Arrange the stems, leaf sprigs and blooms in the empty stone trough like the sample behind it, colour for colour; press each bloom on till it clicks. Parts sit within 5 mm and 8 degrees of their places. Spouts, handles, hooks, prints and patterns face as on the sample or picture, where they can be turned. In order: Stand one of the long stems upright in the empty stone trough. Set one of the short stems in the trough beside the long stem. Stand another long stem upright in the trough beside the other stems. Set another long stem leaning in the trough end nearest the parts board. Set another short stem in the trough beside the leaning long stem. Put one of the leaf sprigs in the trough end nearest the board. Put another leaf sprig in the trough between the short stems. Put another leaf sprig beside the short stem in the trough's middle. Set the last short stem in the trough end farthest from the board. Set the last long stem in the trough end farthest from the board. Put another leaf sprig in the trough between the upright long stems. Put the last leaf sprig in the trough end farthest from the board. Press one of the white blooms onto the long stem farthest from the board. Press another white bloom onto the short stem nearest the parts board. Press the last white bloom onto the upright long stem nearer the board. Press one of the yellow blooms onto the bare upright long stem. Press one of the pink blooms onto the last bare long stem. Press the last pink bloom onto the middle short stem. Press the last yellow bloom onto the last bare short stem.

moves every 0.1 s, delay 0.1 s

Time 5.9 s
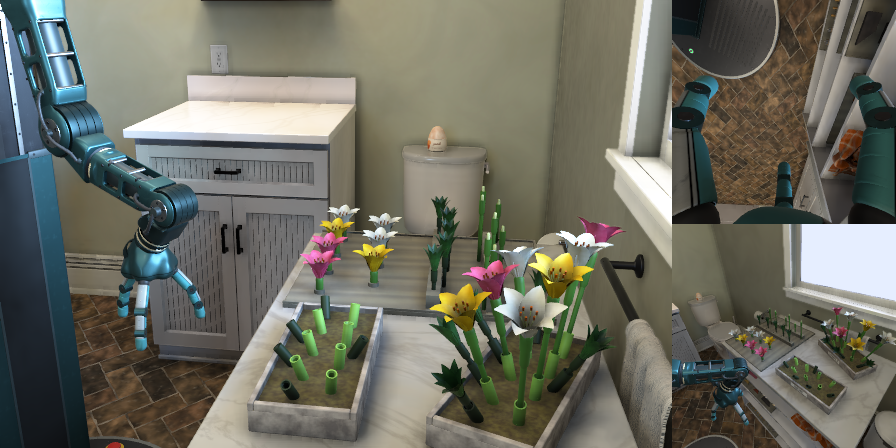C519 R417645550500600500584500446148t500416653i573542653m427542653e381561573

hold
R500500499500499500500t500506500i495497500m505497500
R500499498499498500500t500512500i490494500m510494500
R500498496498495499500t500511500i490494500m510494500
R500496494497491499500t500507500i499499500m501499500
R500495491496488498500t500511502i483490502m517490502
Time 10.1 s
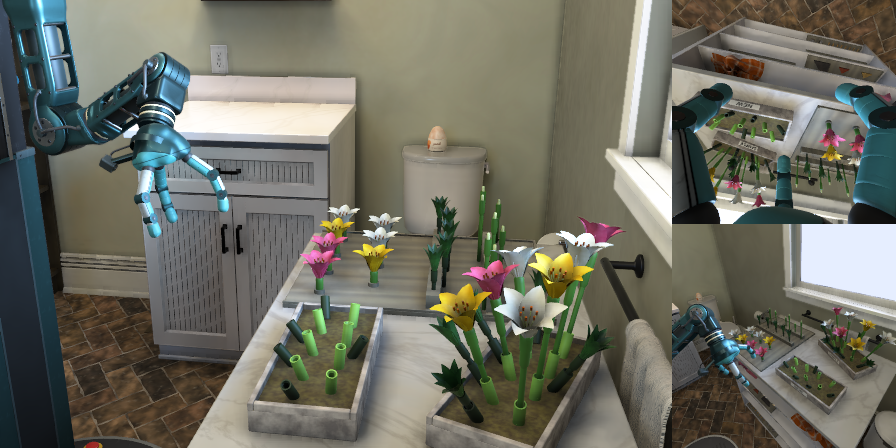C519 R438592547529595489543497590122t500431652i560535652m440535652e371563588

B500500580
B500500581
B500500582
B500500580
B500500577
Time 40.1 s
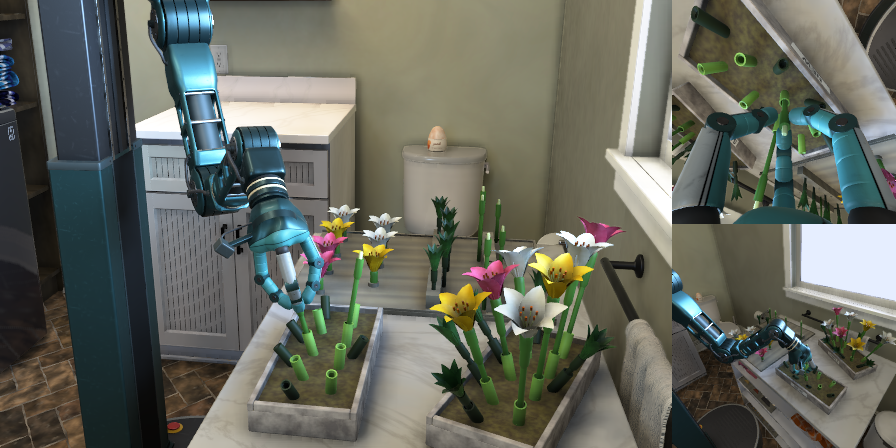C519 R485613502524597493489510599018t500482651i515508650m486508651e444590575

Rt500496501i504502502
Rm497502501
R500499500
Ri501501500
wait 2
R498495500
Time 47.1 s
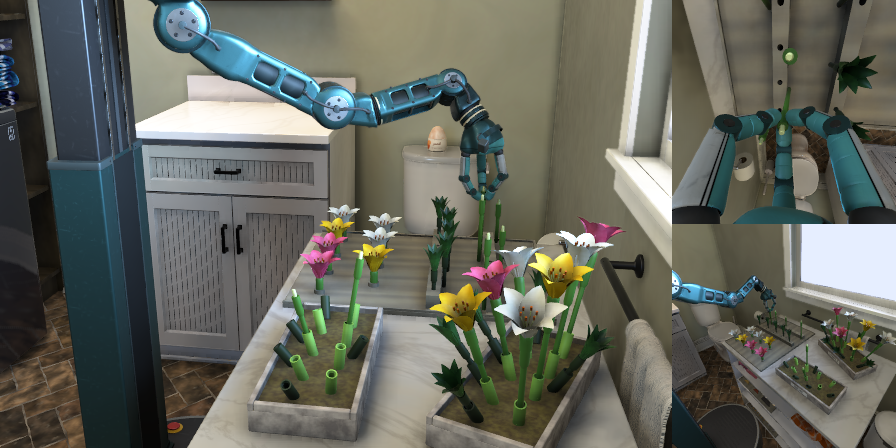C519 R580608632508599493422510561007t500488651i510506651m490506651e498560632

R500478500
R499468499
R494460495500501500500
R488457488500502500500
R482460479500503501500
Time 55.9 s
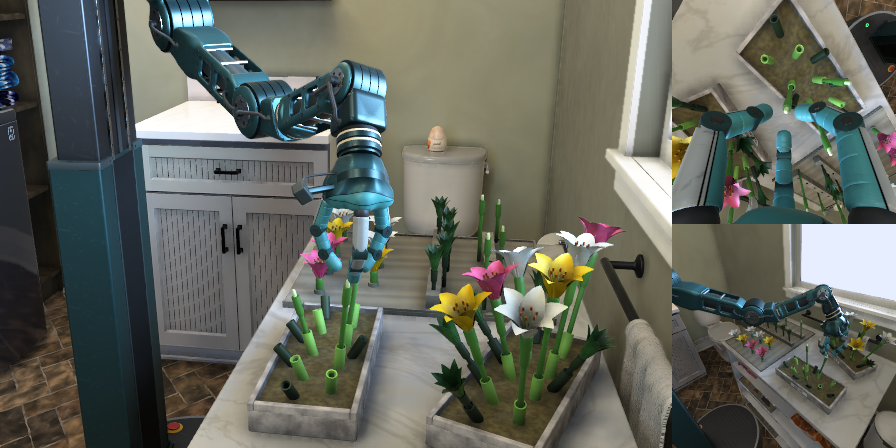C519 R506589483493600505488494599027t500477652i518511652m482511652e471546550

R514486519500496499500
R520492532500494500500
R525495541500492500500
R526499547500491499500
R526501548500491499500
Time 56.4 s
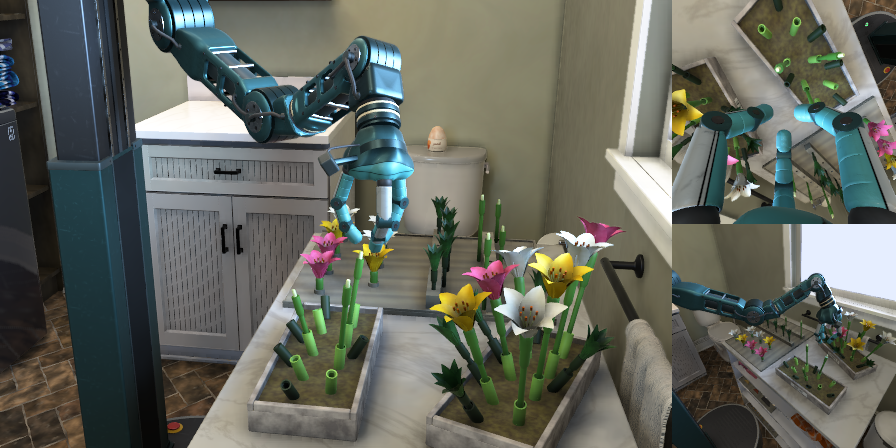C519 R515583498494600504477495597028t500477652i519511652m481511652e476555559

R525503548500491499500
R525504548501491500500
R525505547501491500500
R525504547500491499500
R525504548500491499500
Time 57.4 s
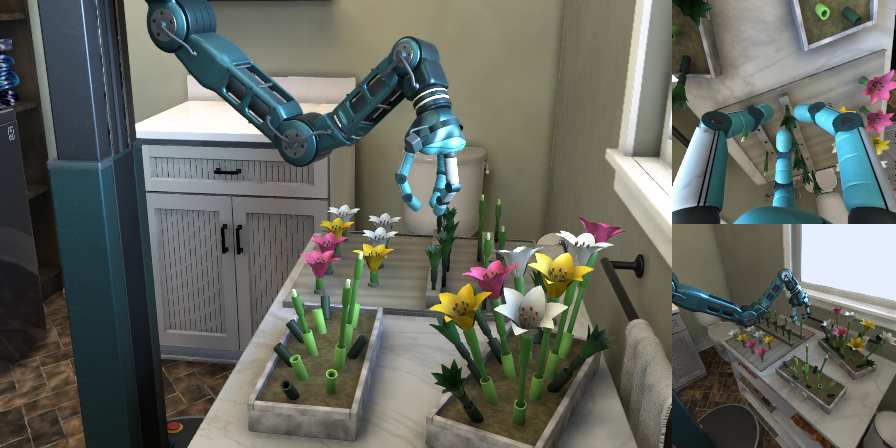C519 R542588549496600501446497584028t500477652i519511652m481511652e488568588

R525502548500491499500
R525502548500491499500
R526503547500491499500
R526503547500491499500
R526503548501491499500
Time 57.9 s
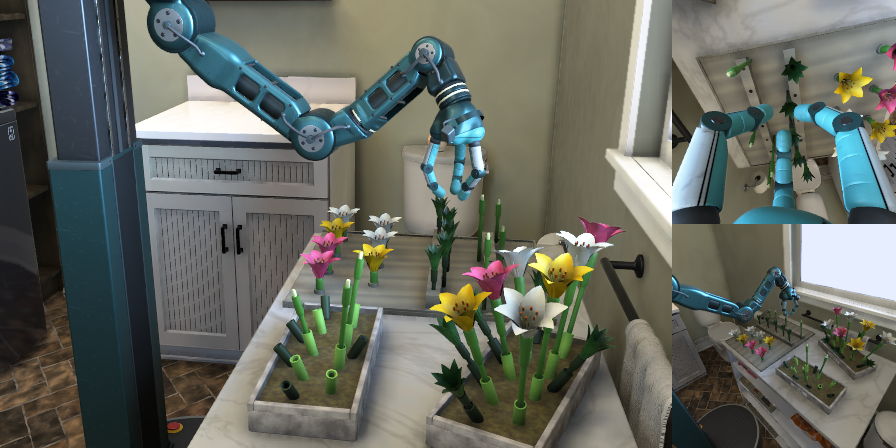C519 R556589575497600500432498574028t500477652i519511652m481511652e493568602

R526503548501491499500
R525504548500491499500
R524505547500491498500
R522506543500492498500
R520507538500493499500
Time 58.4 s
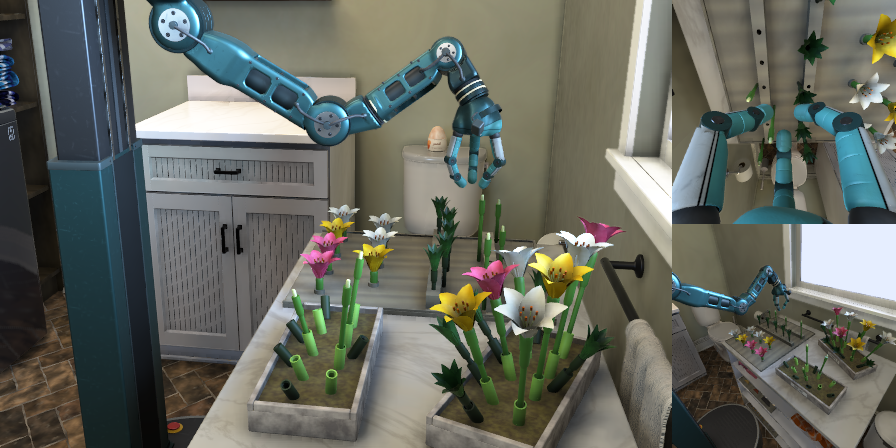C519 R569592601499600500421499561028t500477652i519511652m481511652e498563615

R517507531500494499500
R513508524500496499500
R508508515500497499500
R504507507
R501504503
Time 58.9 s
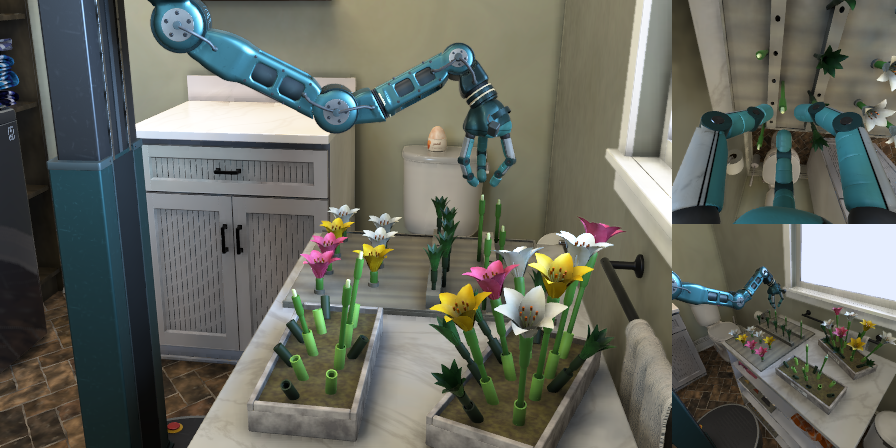C519 R576596614500600499416500554028t500477652i519511652m481511652e499560620

hold
hold
R500503500
R500508501
R500515501
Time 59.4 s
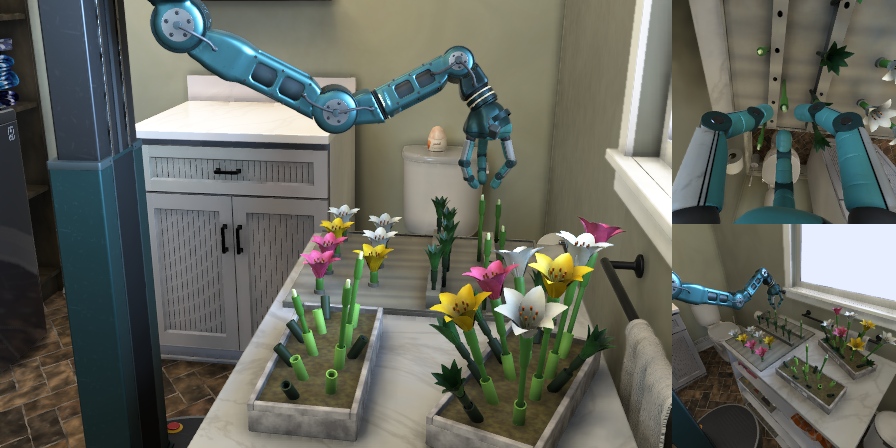C519 R577597614500600500416500554028t500477652i519511652m481511652e499560621

R500521500t500502500i498499500m502499500
R500522500t500505500i496498500m504498500
R500519500i496497500m504497500
R499513500t500502500i499499500m501499500
R499508500t500503499i495497498m505497498
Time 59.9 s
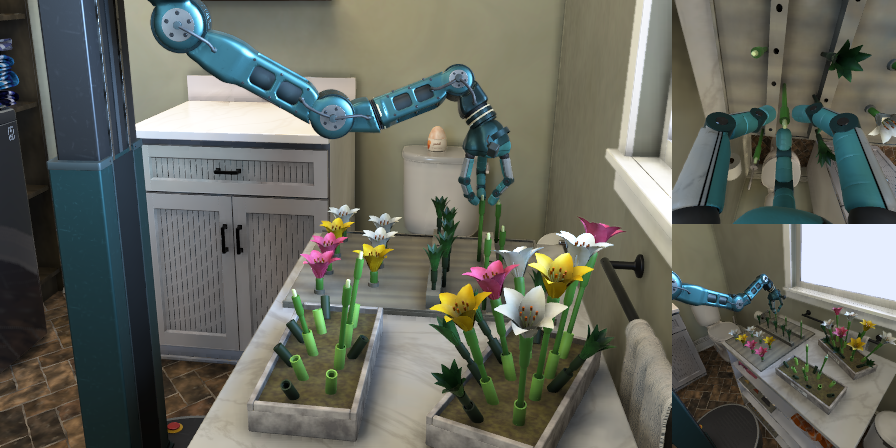C519 R577607615500600500416500554020t500482652i516509653m484509653e497563621

R500504500t500502500i499499500m502499500
Rt500503499i495497498m505497498
Rt500508497i490494495m510494495
Rt500501500i499500500m501499500
R500499500t500503499i496498498m504498498
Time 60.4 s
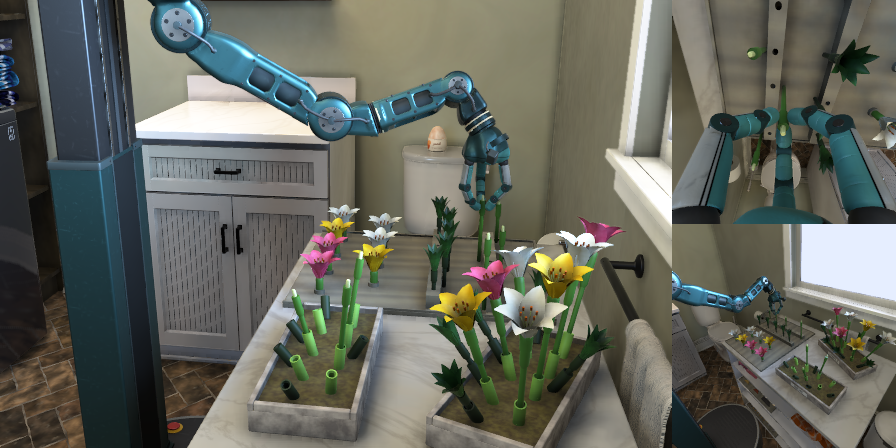C519 R576609615500600500416500554009t500486651i510506650m490506650e497564621

Rt500508496i491495494m510494494
Rt500511495i487492492m513492492
Ri488493493
Rt500509495
hold
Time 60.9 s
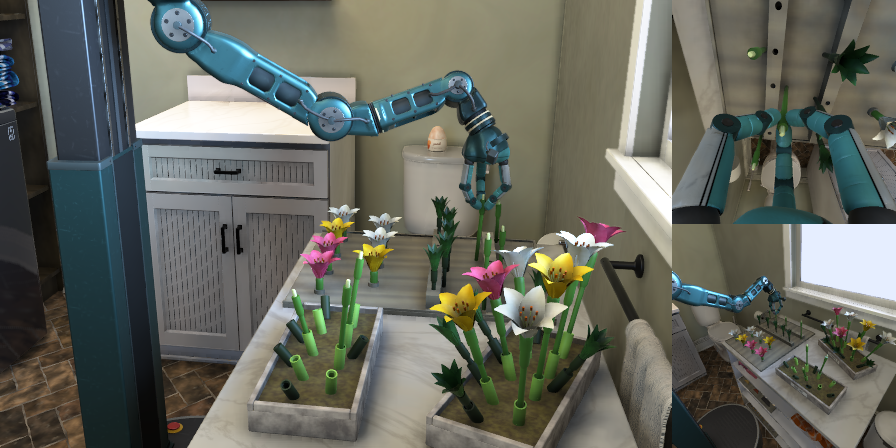C519 R576609615500600500416500554007t500487651i510506650m490506650e497564621

hold
R500495500
R500489500
R500479500
R499472499
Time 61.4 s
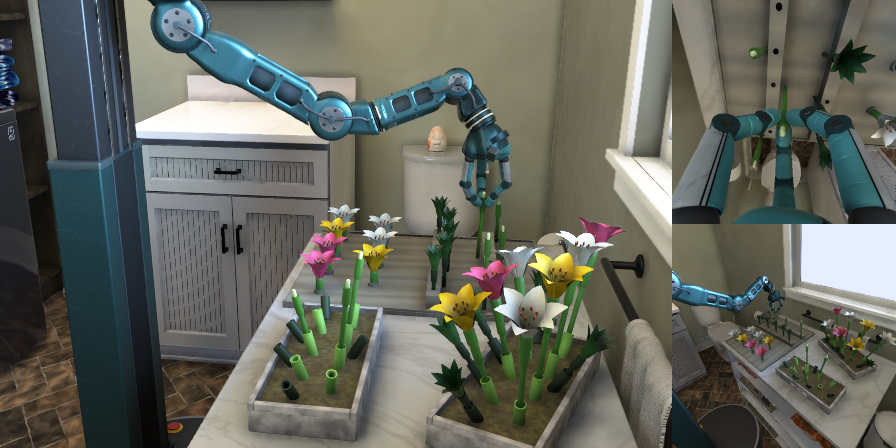C519 R577605615500600500416500555007t500487651i510506650m490505650e498563621

R497467492499502500500
R493465484498505500500
R489463474496508499500
R484464467494511499500
R479468462494512499500
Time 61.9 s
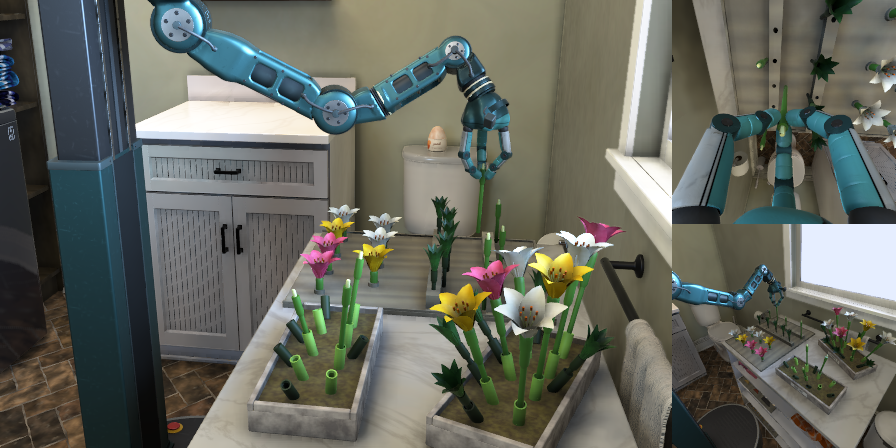C519 R573587606502600495421504561007t500487651i510506650m490505650e499560618

R476472461493513499500
R472479460493513500500
R468485460493513500500
R464491460493513500500
R462496462493513501500
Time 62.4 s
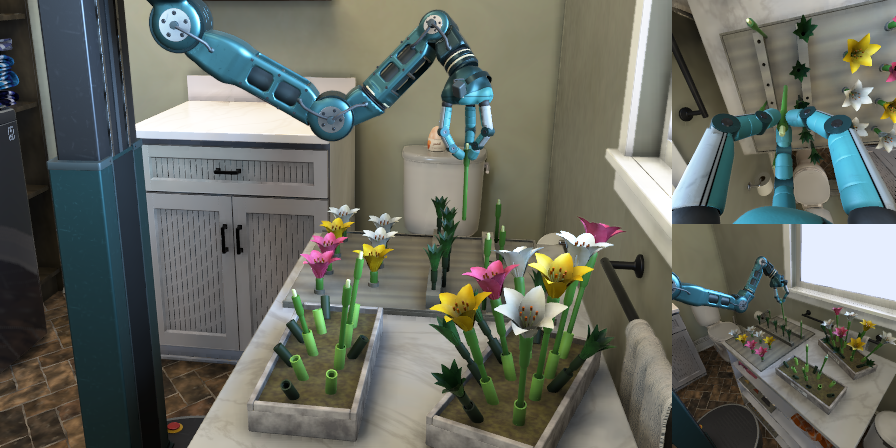C519 R558575585501599483438514577007t500487651i510506650m490505650e496565611

R461501463494513502500
R460505463494513502500
R460508464494512502500
R460511465495512502500
R461513465496512502500
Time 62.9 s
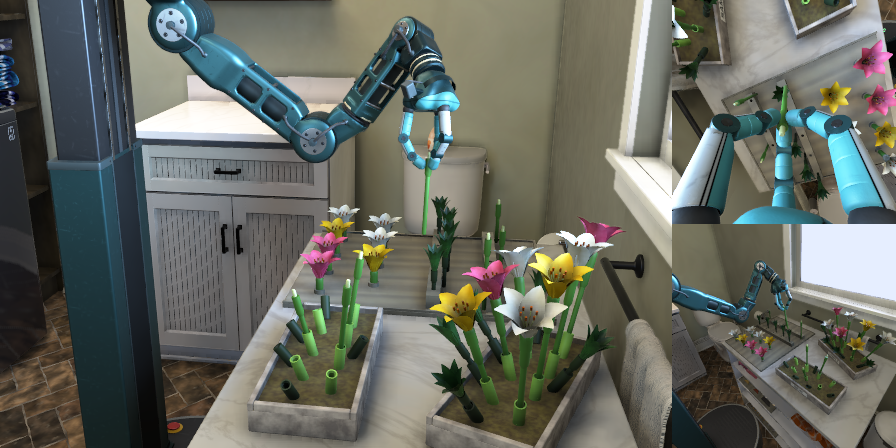C519 R537577564494596473457522588007t500487651i510506650m490505650e487574603

R463513465496512502500
R466514467496511502500
R471516471496509502500
R478516477497506502500
R485515483498504501500
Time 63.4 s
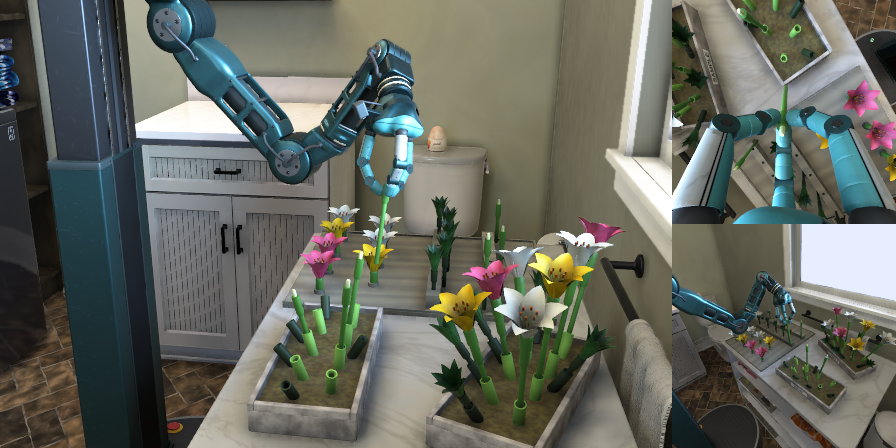C519 R519584547486594469474527593007t500487651i510506650m490505650e478582597

R492512489
R496509495500501500500
R499504498
hold
hold
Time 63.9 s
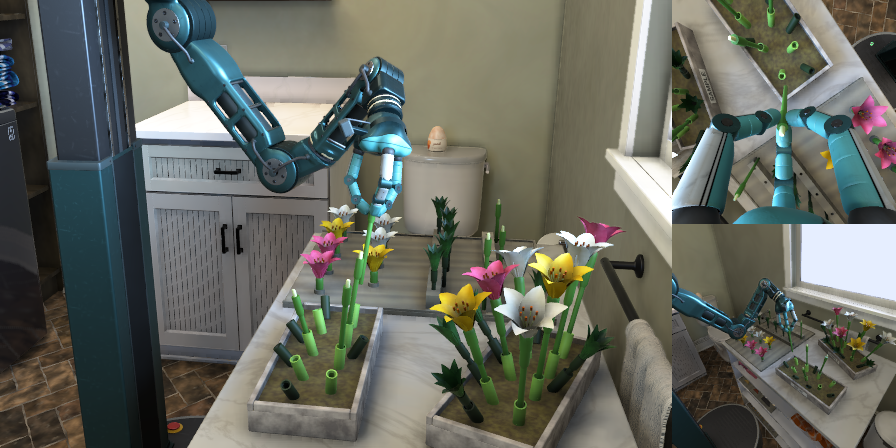C519 R515589543485594468477528593007t500487651i510506650m490505650e475584596

R498502498499500500500
R497506494498500500500
R495511491498500500500
R494515489498499499500
R495515491
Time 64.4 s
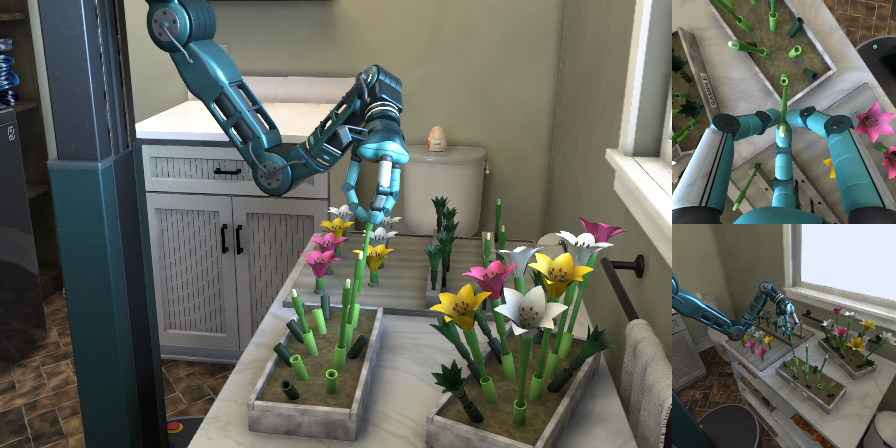C519 R514593539485593466477531592007t500487651i510506650m490505650e471587596

R496514494499500500500
R498512496
R498512496
R498511496
R498511496
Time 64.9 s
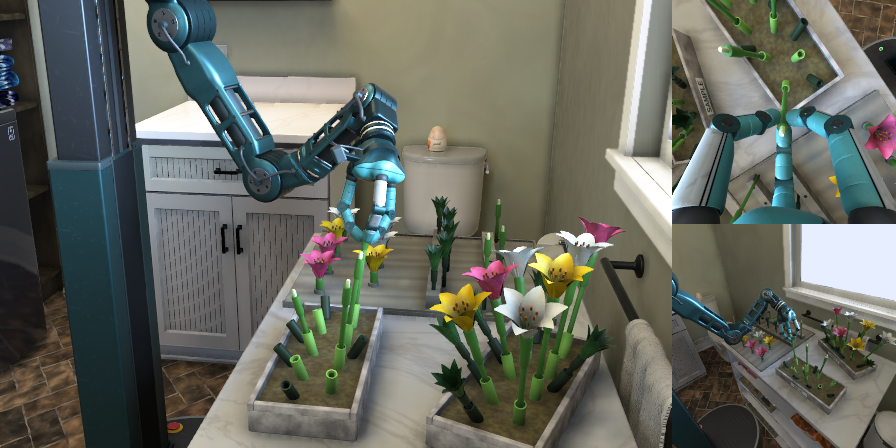C519 R512600536485592465477531592007t500487651i510506650m490505650e467589596

R498510497
R499509498
R499505499
R500502499
hold
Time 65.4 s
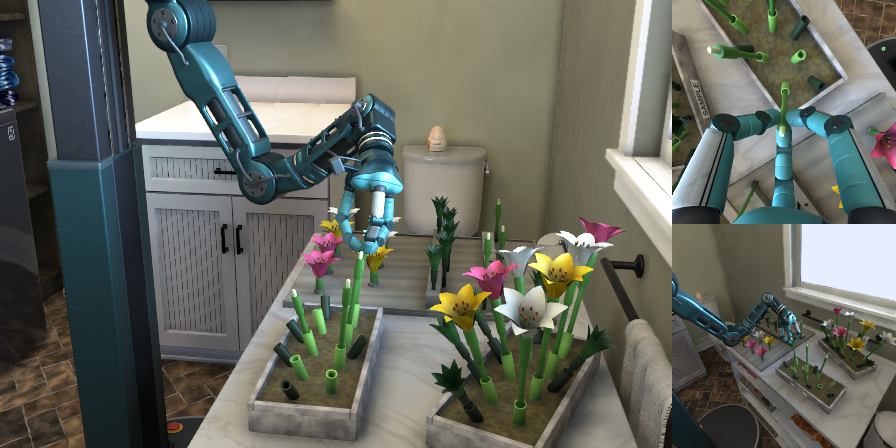C519 R512603535485592465477532592007t500487651i510506650m491505650e465590597

Ri489494494
Rt500507497i492495496m509495495
R500501500t500502499i497498499m503498499
Rt500499500i501500500m499500500
R500501500t500499500m499501500
Rt500498500i502501500m499501500
R500500500t500498500i502501500m498501500
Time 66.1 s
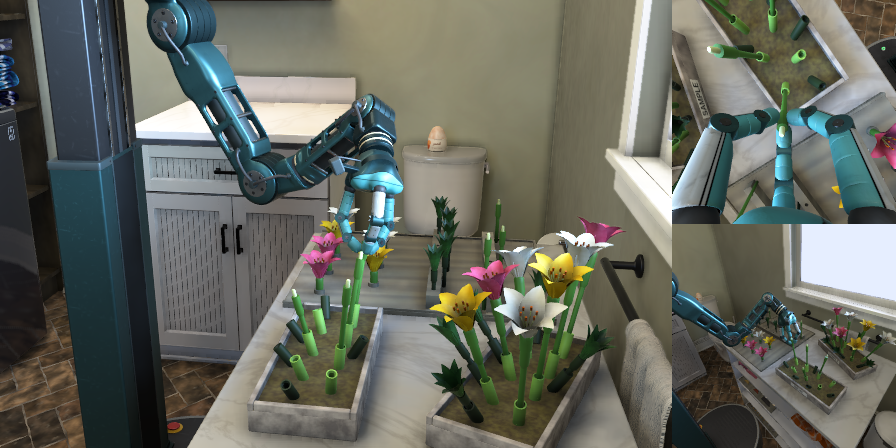C519 R512603535485592465477531592011t500485651i511507650m489507651e465590597

Rt500494500i506503500m494504500
R500499500t500493501i507504501m492504501
Rt500494501i507504502m493504502
hold
Rm497502501
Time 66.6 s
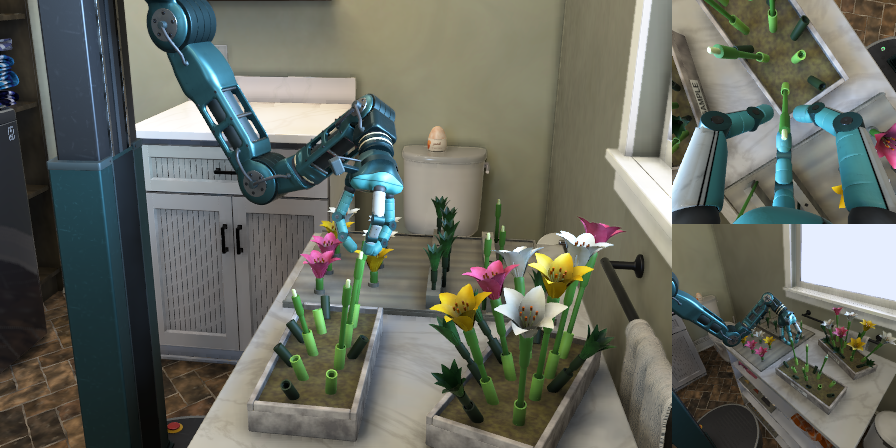C519 R512603535485592465477531592029t500477652i519511652m481511652e466590596

R501498501t500499500
R501494503i501501500
R503487507
R505479511
R506475512i499499500m502499499
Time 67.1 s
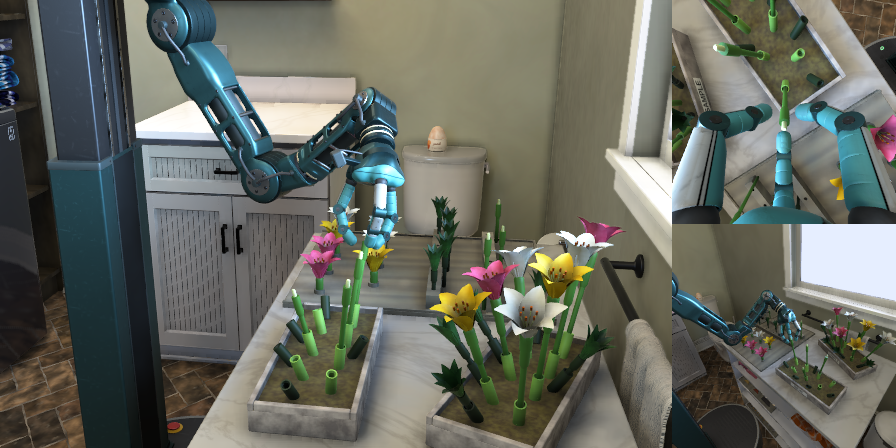C519 R513598538485592465477532592032t500476652i521512652m479512653e468589597

R507477513501499500500t500505498i493496497m507496497
R511483515501497500500t500501500i499499500m502499500
R519489519502494500500t500504499i494497498m506497498
R528496524504490500500t500499502i502501502m498501502
R535502529505487500500t500502500i497498499m503498499
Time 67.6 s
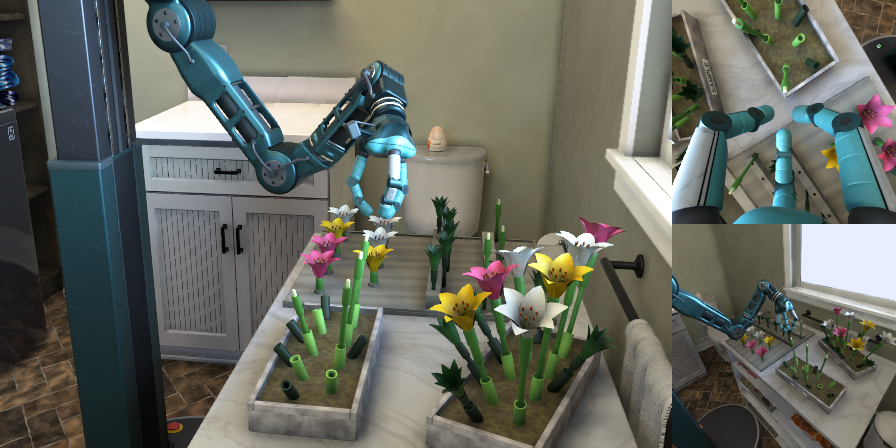C519 R522590547489594467468529590022t500479651i516509651m484509651e475584599

R539506531505485499500t500498501i503502501m497502501
R540509532505484499500
R540510532506483499500m497502501
R540510531506483499500
R540509531506484499500
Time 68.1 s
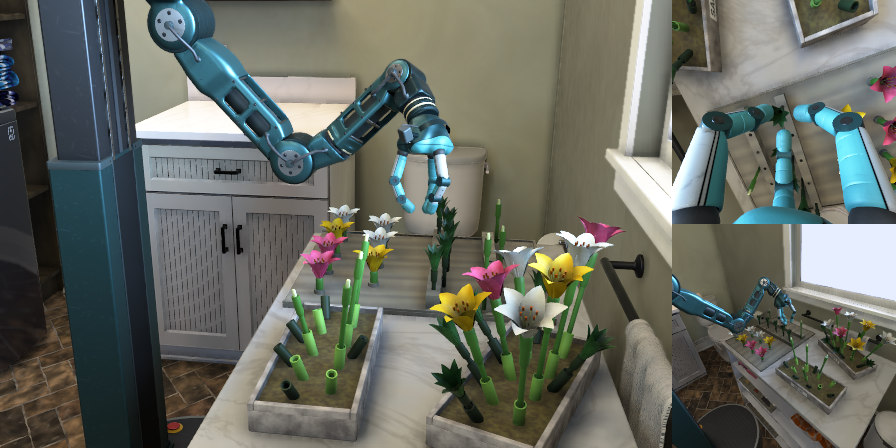C519 R543595565498596474443520580027t500478652i519511652m481511652e481581605

R540510531506484499500
R540509531506483498500
R540508531506483498500
R540508531506483498500
R540509531506483499500
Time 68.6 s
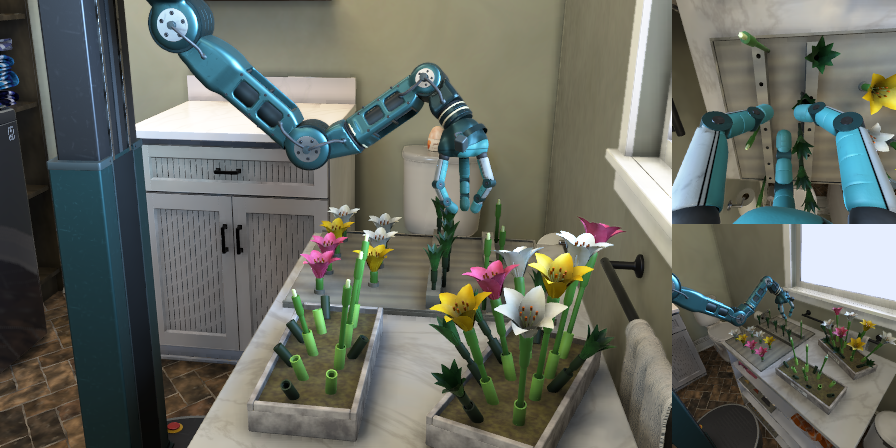C519 R565600582505599485421513560028t500478652i519511652m481511652e489574609

R538509528505485499500
R535509526505487498500
R529510521504489498500
R522510516503491499500
R515509510502494499500
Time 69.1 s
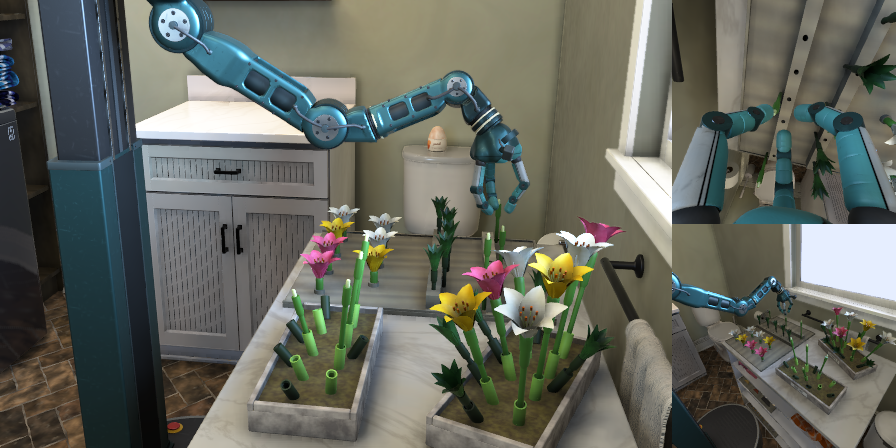C519 R582605596508599494410510542028t500478652i519511652m481511652e497564611

R508508505501496499500
R503506502
hold
hold
hold
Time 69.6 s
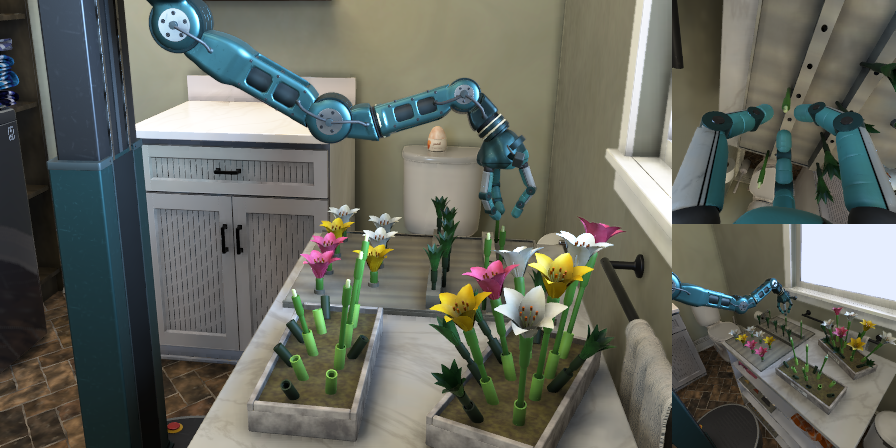C519 R584607597509599496408510539028t500478652i519511652m481511652e497563611

R500504500
R501508500
R500515500
R500520500t500503500i499499500m502499500
R500522500t500505500i497498500m504498500
R501519500t500505500
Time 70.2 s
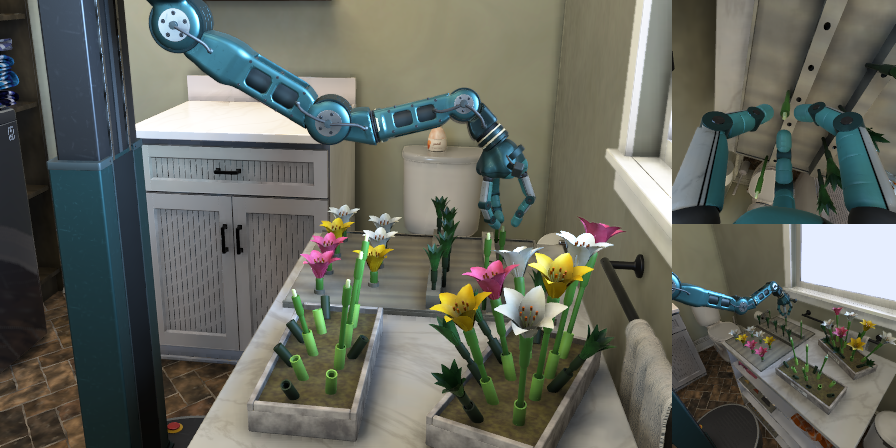C519 R584615597509599496408510539026t500479652i518511652m482511652e497564611

R500514500i497498500m503498500
R500508500t500502499m502499499
R500503500t500506498i493496497m507496497
Rt500501500i499500500m501500500
Rt500504499i495497498m505497498
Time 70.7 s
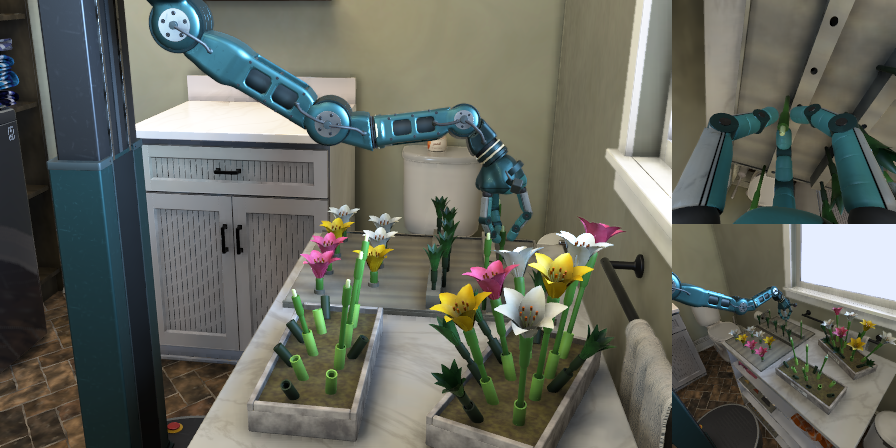C519 R584620597509599496408510539012t500486651i512507651m488507651e497564611

Rt500507497i491495496m509495496
Rt500511494i486492492m514492492
Rt500510495i488493493
hold
Rt500509496
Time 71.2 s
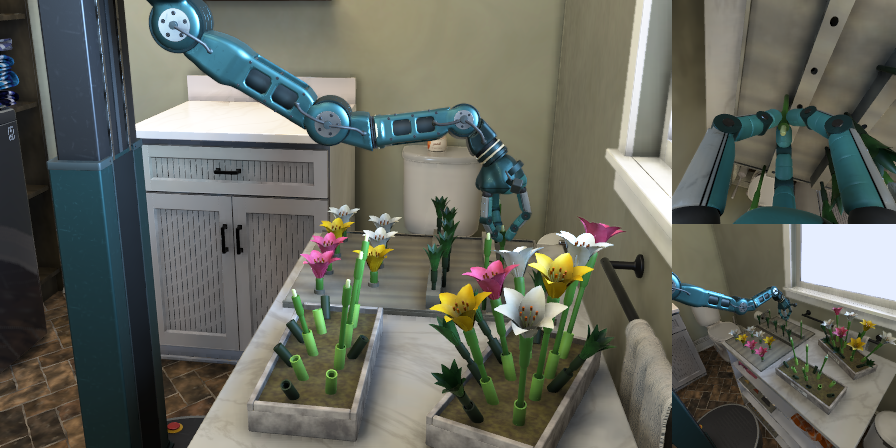C519 R584620597509599496408510539007t500488651i511506650m490506650e497564611

hold
hold
R500495500
R500489500
R500480500
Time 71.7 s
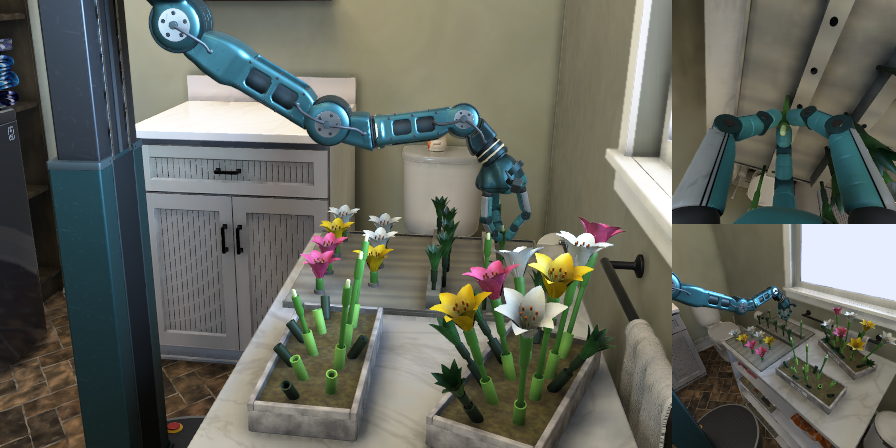C519 R584618597509599496408510539007t500488651i511506650m490506650e497564611

R499473500
R495470495500502499500
R489469488500504499500
R480469479499506498500
R473469473498508497500
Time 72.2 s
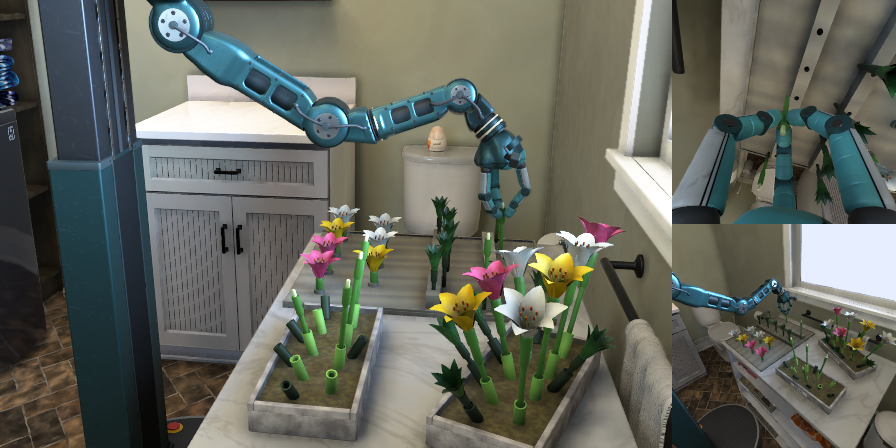C519 R581604594511599495410512542007t500488651i511506650m490506650e494567609

R467471470498510497500
R464474469498510497500
R461478469498511497500
R459482471498512497500
R456486473498512497500
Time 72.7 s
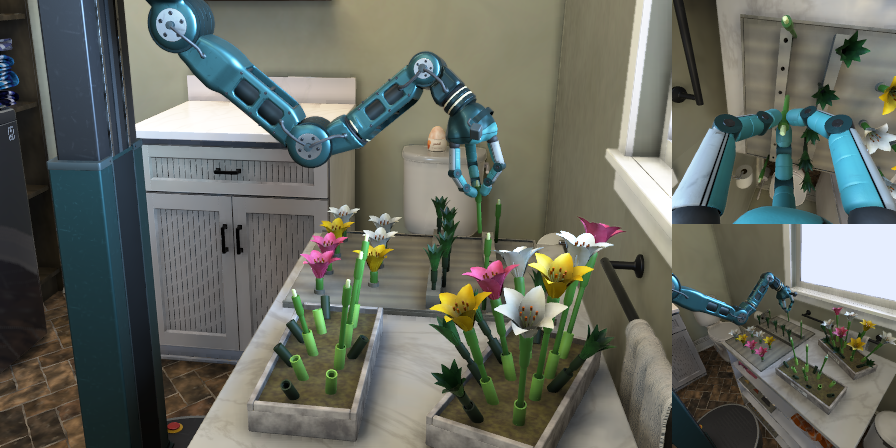C519 R563590578517598489421520557007t500488651i511506650m490506650e486577604

R453491474498511497500
R451495475498511497500
R451499477498512497500
R451503478498512497500
R451506478498512497500
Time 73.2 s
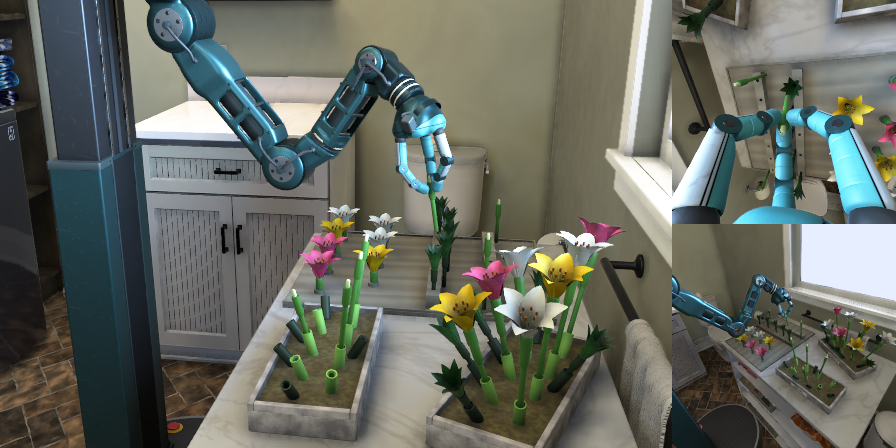C519 R537586564521596482436528572007t500488651i511506650m490506650e472587600

R451508478498511498500
R452509477499511498500
R453511475499511497500
R455511473499511497500
R456511471499511498500
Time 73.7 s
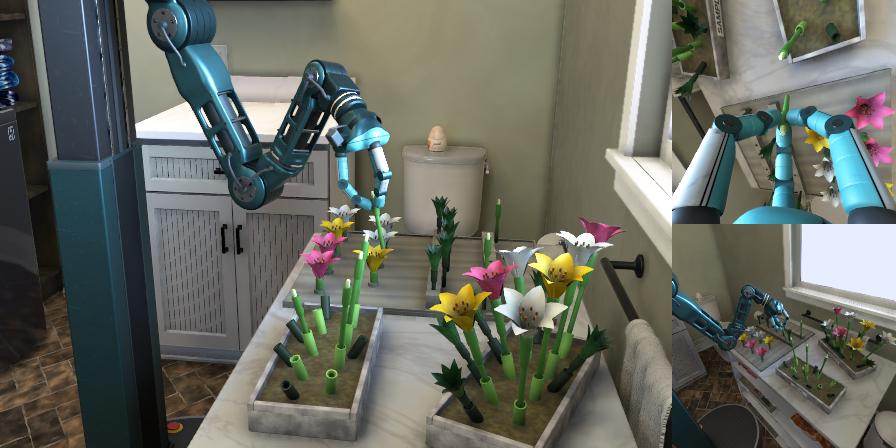C519 R512591551523594475454533582007t500488651i511506650m490506650e454596599

R458511471499511498500
R463511471498510497500
R469511473498509497500
R476510477499507498500
R483509481500505499500
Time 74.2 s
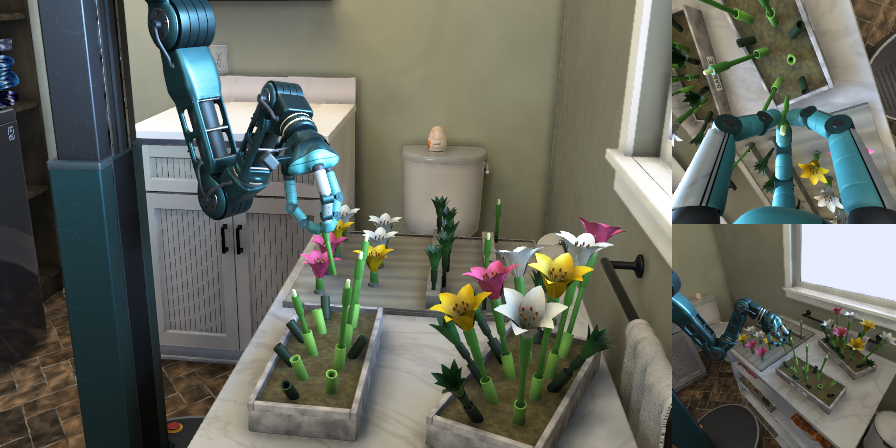C519 R492596536523592469472537589007t500488651i511506650m490506650e442600599

R491508487500503500500
R497507493499502500500
hold
R500501500
hold
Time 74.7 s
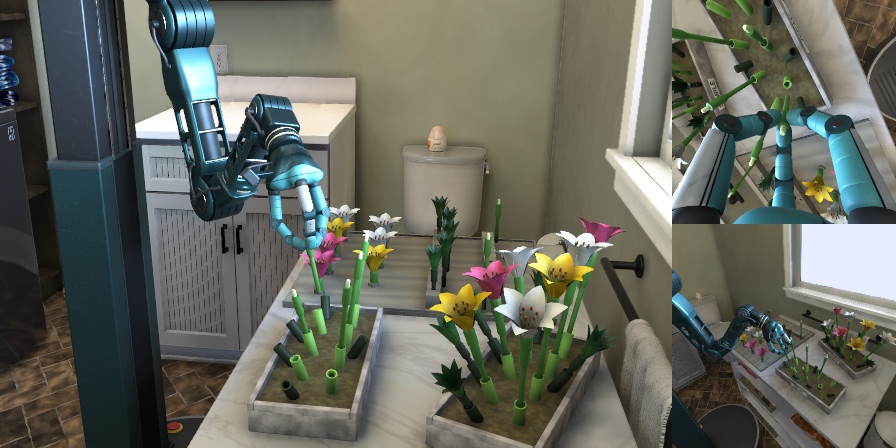C519 R488600531522592468476537590007t500488651i511506650m490506650e440600600

hold
R499503498
R498506495499500500500
R497511493498500500500
R498515492497501500500
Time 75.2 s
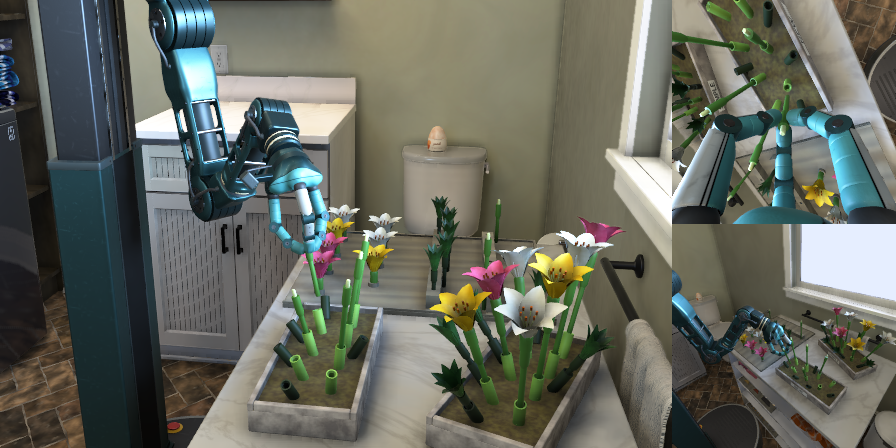C519 R488602529522592467475538589007t500488651i511506650m490506650e438601601

R500515493
R502512495
R502511496
R502511497
R502511497
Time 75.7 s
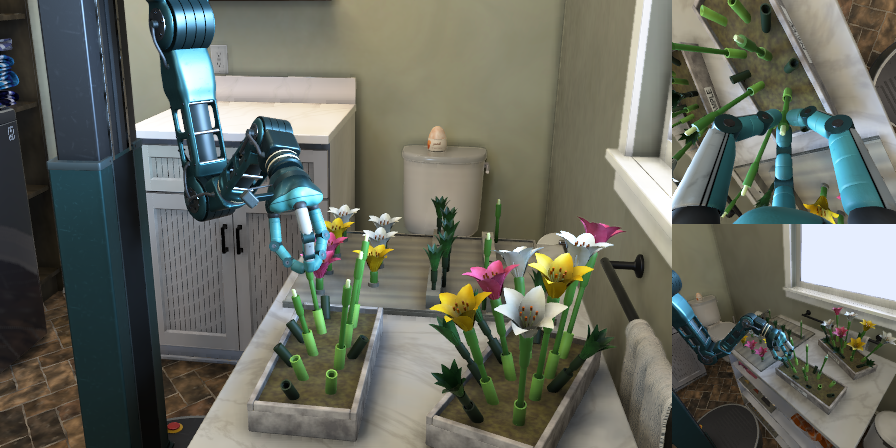C519 R488609526522591465476540589007t500488651i511506650m490506650e436601603

R503511497
R502510497
R502508498
R501504499
hold
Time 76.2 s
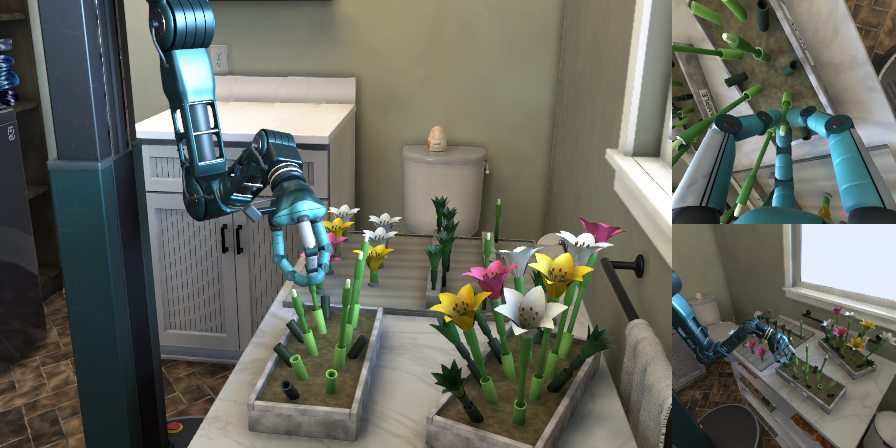C519 R489613525522591465476540589007t500488651i510506650m490506650e435601604

hold
Rt500507496i491495495m509495495
R501501500t500502499i497498499m503498499
Rt500499500i501500500m499500500
R500501500t500499500i501501500m499501500
R500501500t500498500i502501500m499501500
Rt500498500i502501500m498501500
Rt500494500i505503500m495503500
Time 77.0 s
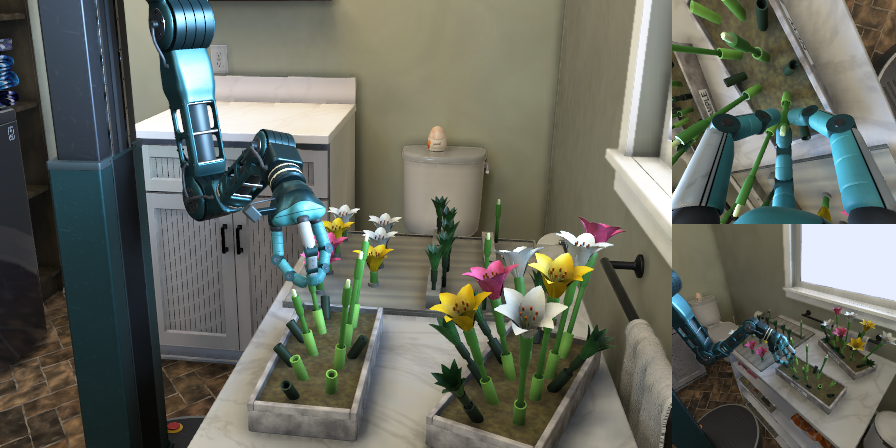C519 R489613525522591465476540589012t500486651i513507651m488507651e435601604

Rt500494501i505503501m495503501
Rt500495501m495503501
R500499500t500497501i503502502m497502502
R500498500i502501501
R499497501m498501501
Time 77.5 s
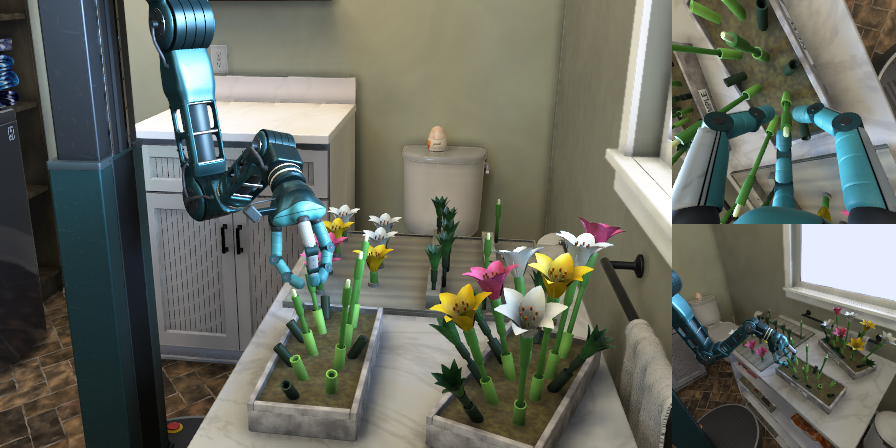C519 R489613525522591465476540589026t500479652i518511652m482510652e435601604

R498495502
R498494503
R498492503
R498493503
R498493503
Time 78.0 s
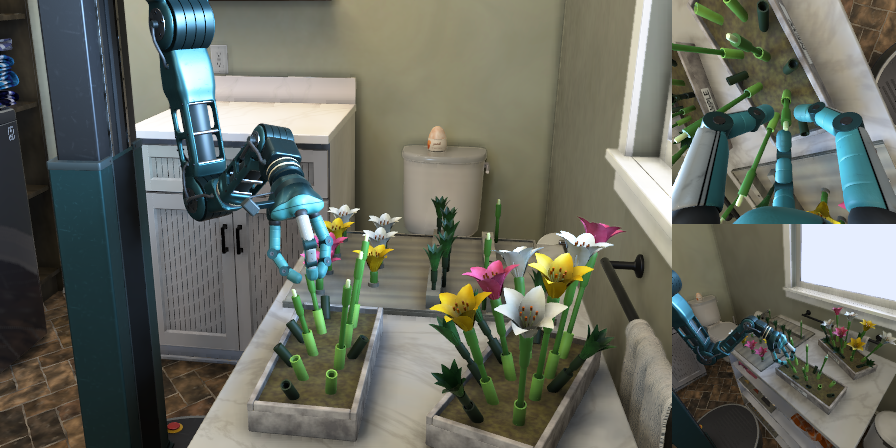C519 R488610526522591465476540589027t500478652i519511652m481511653e436601604

R498493503
R498493503
R498493503
R498491503
R497489504t500497500i502501500m498501500
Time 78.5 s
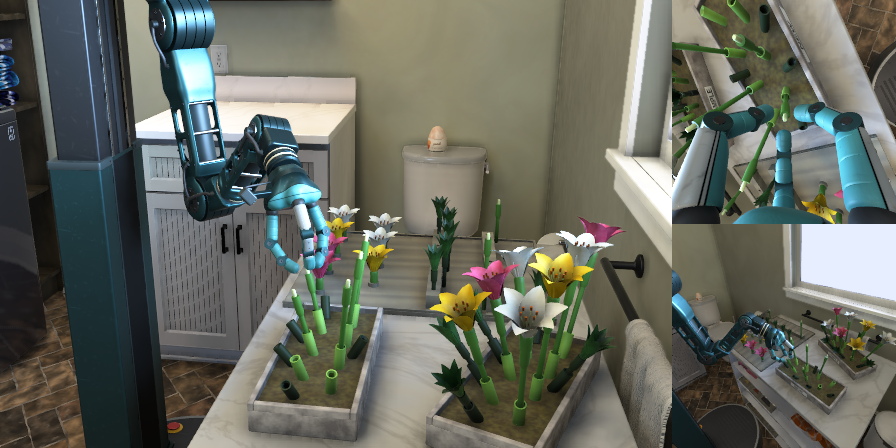C519 R487606528522591465476540589027t500478652i519511652m481511653e436601603

R497485507t500491500i507504500m493504500
R500483512501500501500t500486500i512507500m489507500
R508484520502499502500
R517488528503499502500
R525493536504499503500
